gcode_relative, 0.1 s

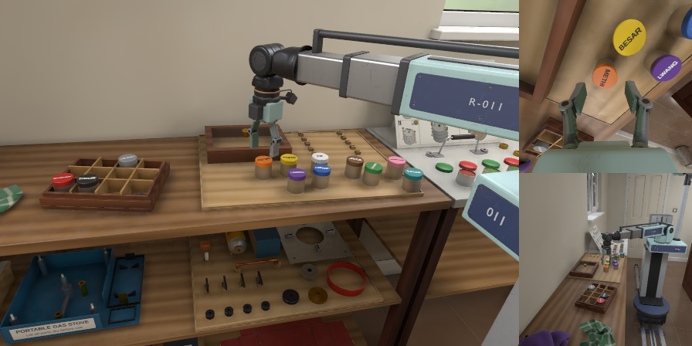R 412 -532 96, 1 0 -100, -52 85 -1, 62. Base. Camera 641 277 487, -23 -84 -49, -97 24 4

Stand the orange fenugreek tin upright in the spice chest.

G91 G1 X-1.0 Y-0.9 Z-4.2 A0.2 B0.1 C-0.2 S61.7
